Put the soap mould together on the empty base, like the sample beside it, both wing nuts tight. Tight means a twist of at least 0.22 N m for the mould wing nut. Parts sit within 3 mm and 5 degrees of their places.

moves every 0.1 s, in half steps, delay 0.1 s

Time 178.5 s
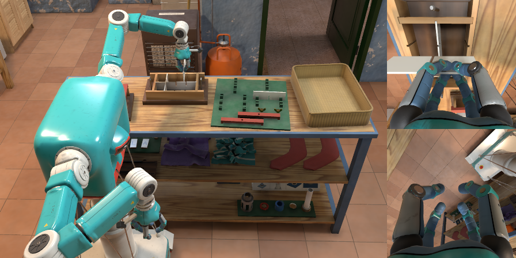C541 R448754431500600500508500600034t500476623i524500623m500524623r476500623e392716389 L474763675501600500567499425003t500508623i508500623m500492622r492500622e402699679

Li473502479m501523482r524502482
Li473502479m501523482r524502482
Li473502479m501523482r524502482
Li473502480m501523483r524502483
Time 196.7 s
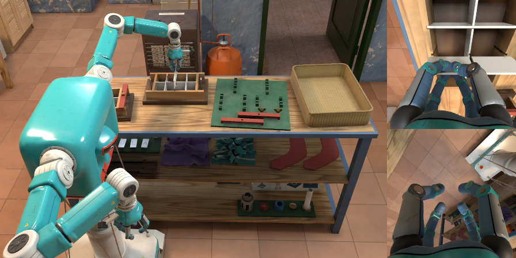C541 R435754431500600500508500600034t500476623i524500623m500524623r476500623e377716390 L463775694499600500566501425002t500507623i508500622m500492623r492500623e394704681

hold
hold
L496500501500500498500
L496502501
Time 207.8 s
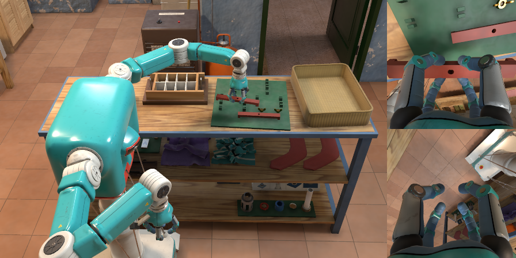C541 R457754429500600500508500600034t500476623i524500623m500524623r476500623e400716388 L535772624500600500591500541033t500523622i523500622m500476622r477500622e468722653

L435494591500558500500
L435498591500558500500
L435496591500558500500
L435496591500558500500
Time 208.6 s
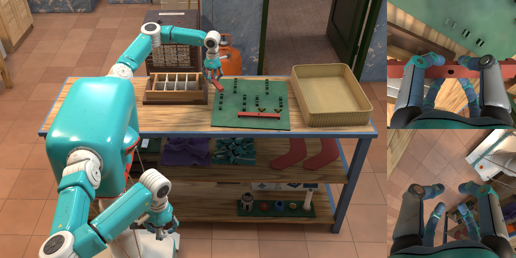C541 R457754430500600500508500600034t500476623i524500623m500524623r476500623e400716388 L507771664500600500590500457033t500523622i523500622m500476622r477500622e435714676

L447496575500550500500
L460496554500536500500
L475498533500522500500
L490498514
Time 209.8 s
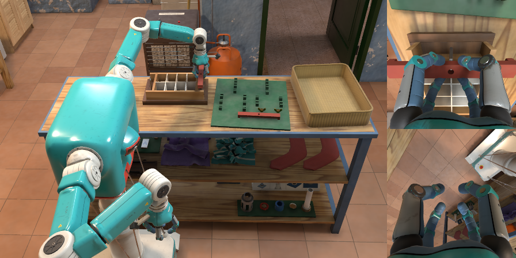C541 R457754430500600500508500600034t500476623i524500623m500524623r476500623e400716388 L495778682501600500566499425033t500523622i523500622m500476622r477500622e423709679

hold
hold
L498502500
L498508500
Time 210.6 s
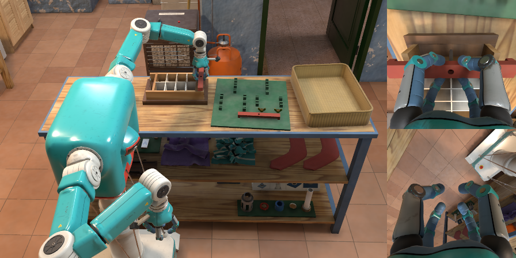C541 R457754430500600500508500600034t500476623i524500623m500524623r476500623e400716388 L495781682501600500566499425033t500523622i523500622m500476622r477500622e424710679

L500520502m499533479
L500518502m499533479
L498510500m499533479
L498502500m499533479r534500479
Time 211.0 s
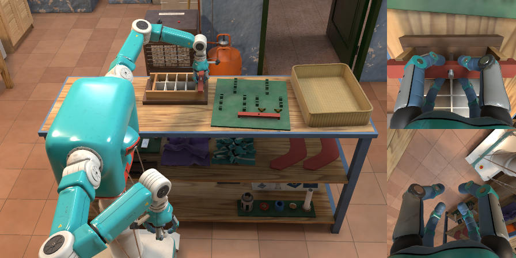C541 R457754430500600500508500600034t500476623i524500623m500524623r476500623e400716388 L495786682501600500566499425033t500523622i523500622m500476622r477500622e425712679

Lm499533479
Lm499533479
Lt500482491i475500487m499526486r527500486
Lt500494498i491500497m500510497r510500497
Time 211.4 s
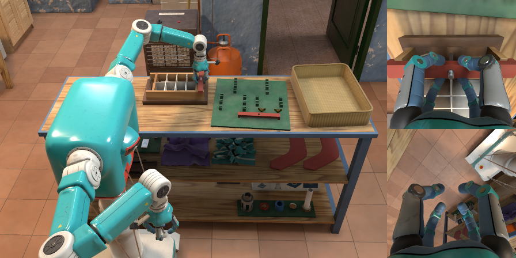C541 R457754429500600500508500600034t500476623i524500623m500524623r476500623e400716388 L495786682501600500566499425033t500523622i523500622m500476622r477500622e425712680

Lt500501500i501500500m500499500r499500500
Lt500502500i502500500m500498500r498500500
Lt500502500i502500500m500497500r497500500
Lt500503499i503500499m500496500r496500500
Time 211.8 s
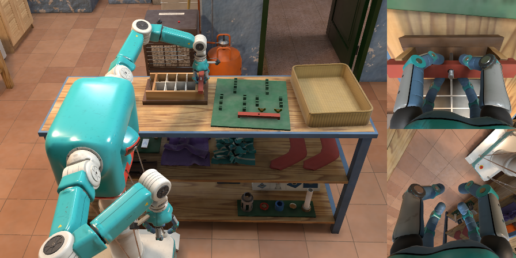C541 R457754429500600500508500600034t500476623i524500623m500524623r476500623e400716388 L495786682501600500566499425038t500525623i525500623m500474622r475500622e425712680

Lt500506500i506500500m500493501r493500501
Lt500507500i507500500m500491501r491500501
Lt500505501m500491502r490500502
Lt500502501i503500501m500491502r491500502
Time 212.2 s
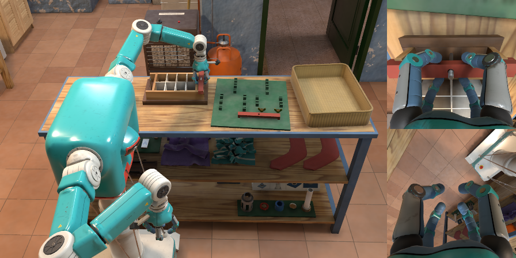C541 R457754429500600500508500600034t500476623i524500623m500524623r476500623e400716388 L495786682501600500566499425047t500531622i530500622m500471622r472500622e425712680

L498500500i501500501m500492502r492500502
L498486500t500499500r493500502
L498466500m500494501r494500502
L503440497500496500500m500501500r501500500
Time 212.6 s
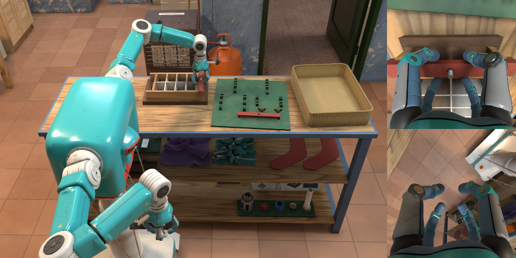C541 R457754430500600500508500600034t500476623i524500623m500524623r476500623e400716388 L495785682501600500566499425056t500533623i533500623m500463623r464500623e425712679

L509428488500490500500m500505500r504500500
L526444467500476500500r505500499
L544470445500460500500
L559488428500446500500
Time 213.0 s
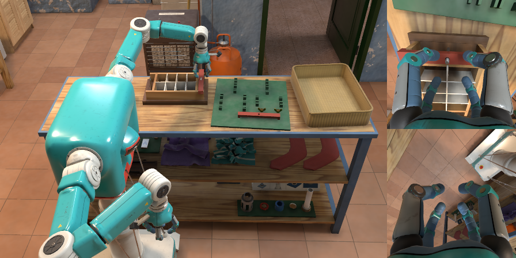C541 R457754429500600500508500600034t500476623i524500623m500524623r476500623e400716388 L498772678501600500572499431054t500533623i533500623m500465624r466500624e425710679

L565496419500438500500e569522480
L567498418500436500500e575524473
L567498418502436500500
L568500416500436500500
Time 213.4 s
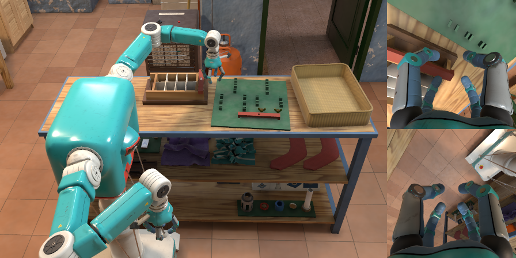C541 R457754429500600500508500600034t500476623i524500623m500524623r476500623e400716388 L514771659500600500596500474052t500533623i533500623m500467624r467500623e444717673

L568500416500436498500
L568500416500436500500
L567498418500436500500
L565498419500436500500
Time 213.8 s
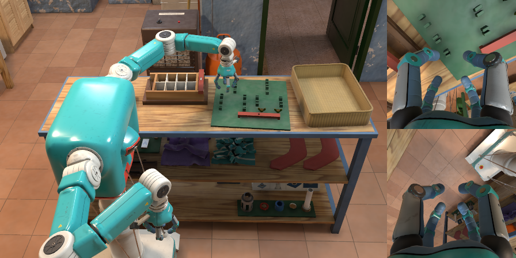C541 R457754430500600500508500600034t500476623i524500623m500524623r476500623e400716388 L527771643500600500599500515052t500533623i533500623m500467624r467500623e457721664

L560498424500442498500
L545498441500454498500
L530498460500470500500
L515496481500484500500
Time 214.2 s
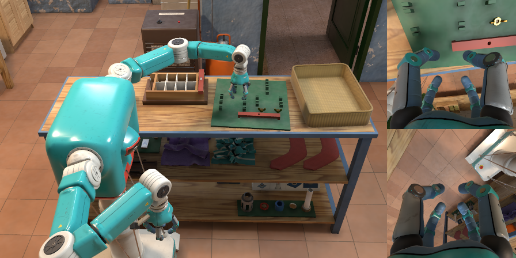C541 R457754429500600500508500600034t500476623i524500623m500524623r476500623e400716388 L539771627500600500584500554052t500533623i533500623m500467624r467500623e470723650

hold
hold
L498498501
hold
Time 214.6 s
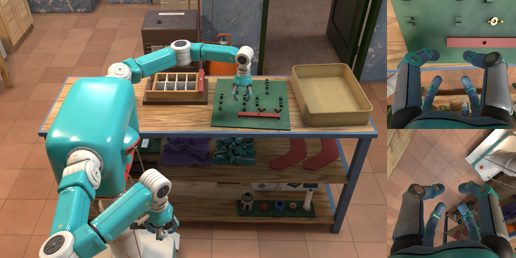C541 R457754430500600500508500600034t500476623i524500623m500524623r476500623e400716388 L541771624500600500580500560052t500533623i533500623m500467624r467500623e472723647

hold
B505500500
B517500500
B531500501
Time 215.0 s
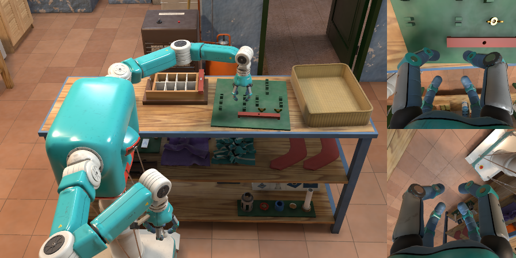C541 R458754429500600500508500600034t500476623i524500623m500524623r476500623e401716388 L542771624500600500580500560052t500533623i533500623m500467624r467500623e473723647

B541500501
B543500501
B536500501
B522500501
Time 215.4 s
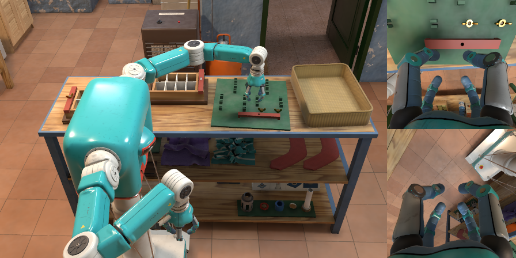C541 R475754428499600500508500600034t500476623i524500623m500524623r476500623e417716387 L559772623500600500580500560052t500533623i533500623m500467624r467500623e489723646

hold
hold
hold
hold
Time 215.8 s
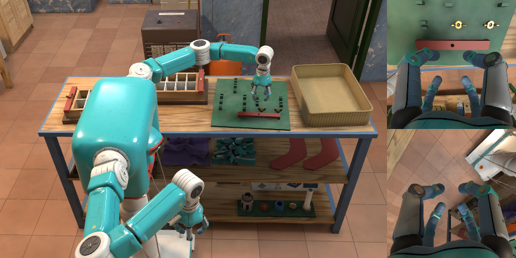C541 R479754428500600500508500600034t500476623i524500623m500524623r476500623e422716386 L563771623500600500580500560052t500533623i533500623m500467624r467500623e494723646

hold
hold
hold
hold
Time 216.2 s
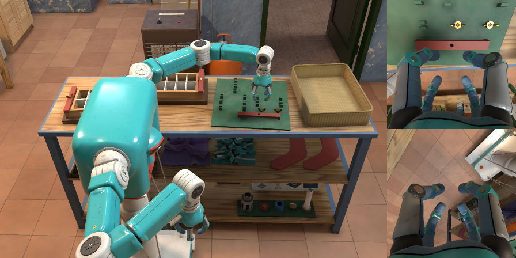C541 R480754428500600500508500600034t500476623i524500623m500524623r476500623e423716386 L564771623500600500580500560052t500533623i533500623m500467624r467500623e494723645

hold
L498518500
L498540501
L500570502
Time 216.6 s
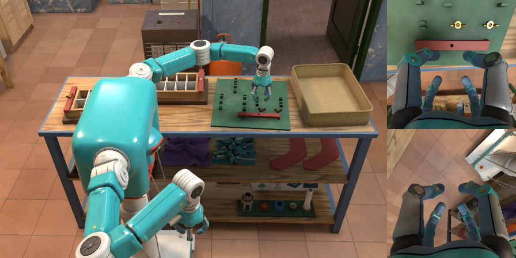C541 R480754428500600500508500600034t500476623i524500623m500524623r476500623e423716386 L564773623500600500580500560052t500533623i533500623m500467624r467500623e494723645

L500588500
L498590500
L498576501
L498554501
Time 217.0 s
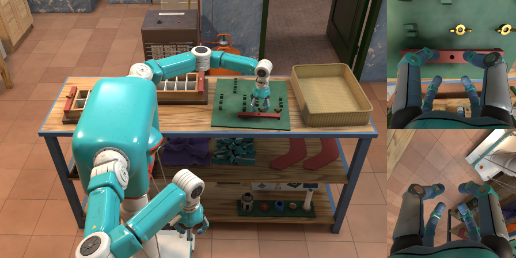C541 R480754428500600500508500600034t500476623i524500623m500524623r476500623e423716386 L564791623500600500580500560052t500533623i533500623m500467624r467500623e494732645

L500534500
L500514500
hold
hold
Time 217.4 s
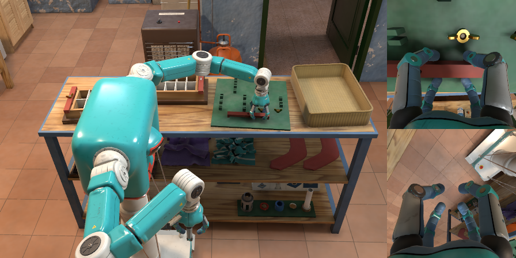C541 R480754428500600500508500600034t500476623i524500623m500524623r476500623e423716386 L564800623500600500580500560052t500533623i533500623m500467624r467500623e494736644

hold
L498478500
L496458499
L487452501
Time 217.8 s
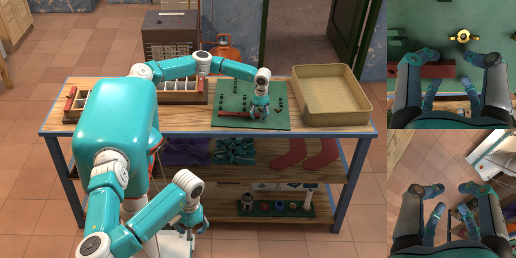C541 R480754428500600500508500600034t500476623i524500623m500524623r476500623e423716386 L564798623500600500580500560052t500533623i533500623m500467624r467500623e494735644

L475460502
L468476505
L466494504
L464502504
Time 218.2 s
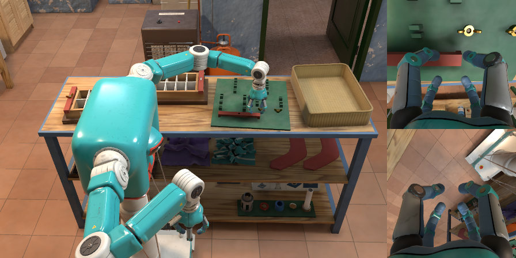C541 R480754428500600500508500600034t500476623i524500623m500524623r476500623e423716386 L559791624500600500580500560052t500533623i533500623m500467624r467500623e491731649

L464502504
L464502504
L466504504
L468516505
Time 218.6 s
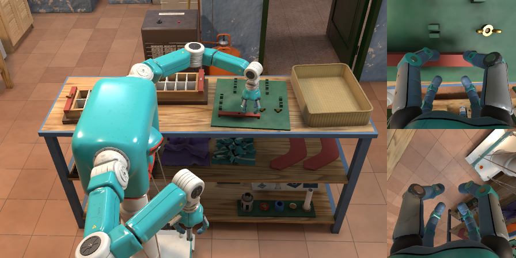C541 R480754428500600500508500600034t500476623i524500623m500524623r476500623e423716386 L552791625500600500580500560052t500533623i533500623m500467624r467500623e486731656

L472528504
L484534500
L494528501
L498516500
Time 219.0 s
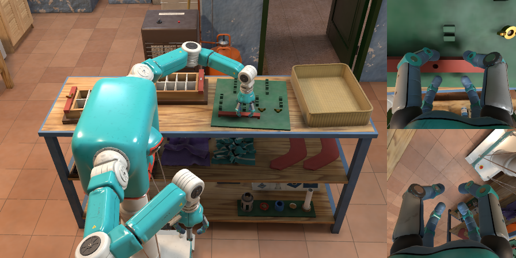C541 R480754428500600500508500600034t500476623i524500623m500524623r476500623e423716386 L546798625500600500580500560052t500533623i533500623m500467624r467500623e483733659

hold
hold
hold
L500474500
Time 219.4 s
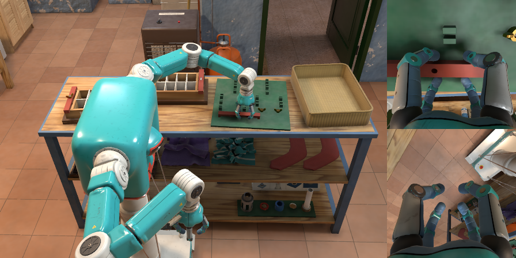C541 R480754428500600500508500600034t500476623i524500623m500524623r476500623e423716386 L546800625500600500580500560052t500533623i533500623m500467624r467500623e483734659

L498454501
L485454503500500498500
L472472504
L468500503
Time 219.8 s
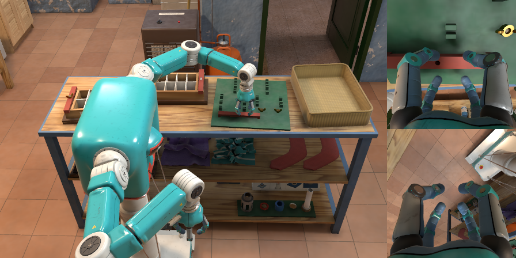C541 R480754428500600500508500600034t500476623i524500623m500524623r476500623e422716386 L544792625500600500580500560052t500533623i533500623m500467624r467500623e480730661

L472526504
L483536504
L493532502
L498518500
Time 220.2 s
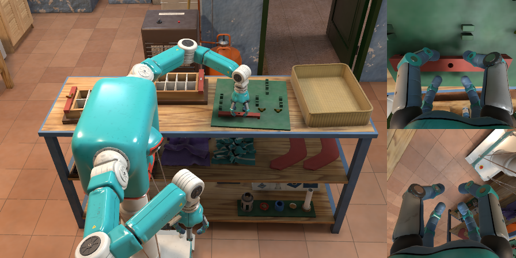C541 R480754428500600500508500600034t500476623i524500623m500524623r476500623e422716386 L540798626500600500580500560052t500533623i533500623m500467624r467500623e478732663

hold
hold
hold
Lt500495500i495500500m500506500r505500500
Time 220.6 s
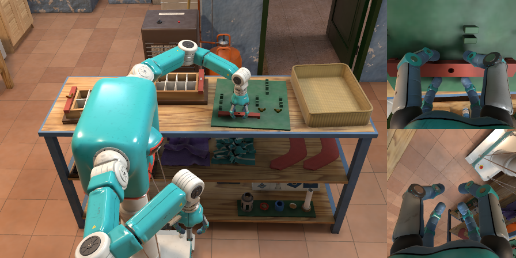C541 R480754428500600500508500600034t500476623i524500623m500524623r476500623e422716386 L540799626500600500580500560052t500533623i533500623m500467624r467500623e478732663

hold
Lt500495500i495500500m500506500r505500500
Lt500495500i495500500m500506499r505500500
Lt500495500i495500500m500506499r505500500
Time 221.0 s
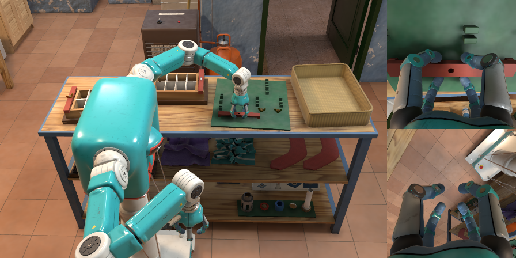C541 R480754428500600500508500600034t500476623i524500623m500524623r476500623e422716386 L540799626500600500580500560043t500528623i529500623m500472624r471500623e478732663

Lt500499500i495500500m500504500r505500500
Lt500495498i493500497m500508497r507500497
Lt500485493i478500490m500522490r521500490
Lt500476487i467500480m500533479r533500480
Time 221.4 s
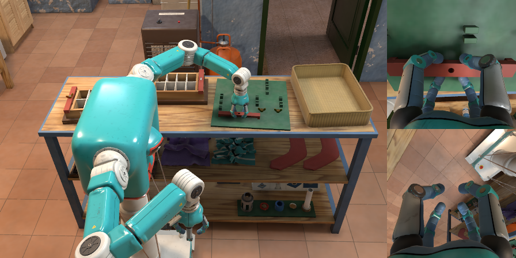C541 R480754428500600500508500600034t500476623i524500623m500524623r476500623e422716386 L540799626500600500580500560037t500525623i526500623m500475623r475500623e478732663

Lt500474485i465500477m500535477r535500478
L498488500t500475486i466500478
L498474500
L500450500t500476487
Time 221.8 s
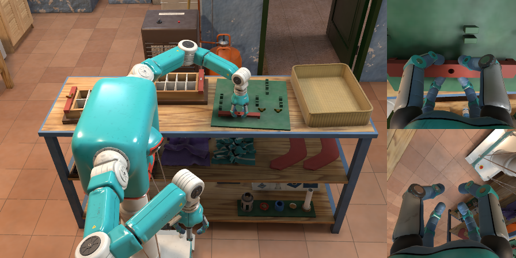C541 R480754428500600500508500600034t500476623i524500623m500524623r476500623e422716386 L540798626500600500580500560033t500523622i524500622m500477622r476500622e478731663

L498426501498502500500
L491408510498510500500
L481402526500522500500
L470412546500536500500
